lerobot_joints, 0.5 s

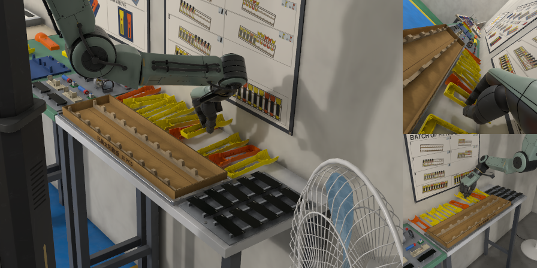R joints 51 12 70 44 -83 -110, 482 -260 52, 21 -5 -98, 64 76 10, 0, tips 20 48 148, 22 65 150, 8 53 83, -13 49 74. Torso joints 829. Base. Camera -1048 -807 870, 83 31 -46, 36 -93 2
{"j1.pos": 50.6, "j2.pos": 12.5, "j3.pos": 70.0, "j4.pos": 44.1, "j5.pos": -82.9, "j6.pos": -109.7, "grip.pos": 0, "thumb_x.pos": 19.5, "thumb_y.pos": 48.4, "thumb_z.pos": 148.4, "index_x.pos": 22.0, "index_y.pos": 65.0, "index_z.pos": 150.4, "middle_x.pos": 8.0, "middle_y.pos": 52.7, "middle_z.pos": 82.9, "ring_x.pos": -13.2, "ring_y.pos": 48.5, "ring_z.pos": 74.1, "t1.pos": 828.9, "forward.pos": 0.0, "left.pos": 0.0, "turn_left.pos": 0.0}

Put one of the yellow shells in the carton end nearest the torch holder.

{"j1.pos": 39.0, "j2.pos": 2.3, "j3.pos": 87.0, "j4.pos": 42.5, "j5.pos": -81.4, "j6.pos": -95.5, "grip.pos": 0, "thumb_x.pos": 20.1, "thumb_y.pos": 54.7, "thumb_z.pos": 146.0, "index_x.pos": 22.9, "index_y.pos": 58.5, "index_z.pos": 147.8, "middle_x.pos": 8.0, "middle_y.pos": 52.7, "middle_z.pos": 77.1, "ring_x.pos": -13.2, "ring_y.pos": 49.6, "ring_z.pos": 69.0, "t1.pos": 828.9, "forward.pos": 0.1, "left.pos": 0.0, "turn_left.pos": 0.0}
